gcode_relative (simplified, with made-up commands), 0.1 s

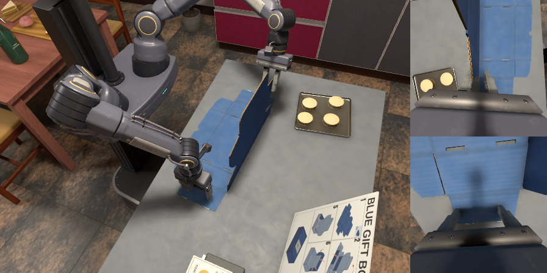R 502 -240 865, 0 -1 -100, 100 2 0, 89. L 579 174 1013, 5 -39 -92, -100 5 -8, 25. Base. Camera 830 -576 1759, -37 48 -79, 86 50 -10

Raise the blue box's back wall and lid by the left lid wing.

T1 G91 G1 X0.0 Y0.0 Z0.0 A0.0 B0.0 C0.0 S89.5
T2 G91 G1 X3.2 Y7.8 Z0.0 A-1.2 B2.0 C0.7 S25.4
